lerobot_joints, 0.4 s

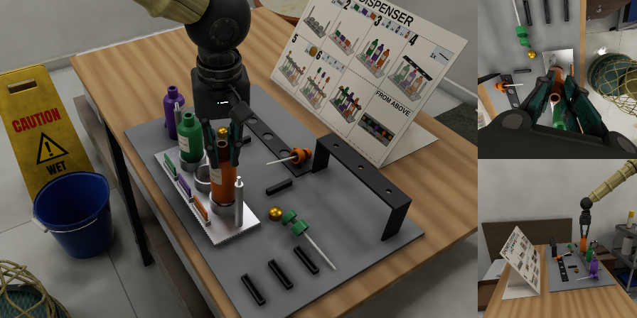R joints 154 -6 -1 104 8 -50 -84, 724 -180 179, 0 0 -100, -99 16 0, 19. Torso joints 515. Camera 592 -685 653, 22 69 -69, 95 -30 0
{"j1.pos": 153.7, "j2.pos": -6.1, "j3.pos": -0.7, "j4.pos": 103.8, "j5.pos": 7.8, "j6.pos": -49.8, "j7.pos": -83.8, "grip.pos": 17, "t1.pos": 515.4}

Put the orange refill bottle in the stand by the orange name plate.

{"j1.pos": 152.7, "j2.pos": -6.4, "j3.pos": -1.0, "j4.pos": 104.3, "j5.pos": 8.6, "j6.pos": -48.5, "j7.pos": -84.5, "grip.pos": 0, "t1.pos": 516.1}
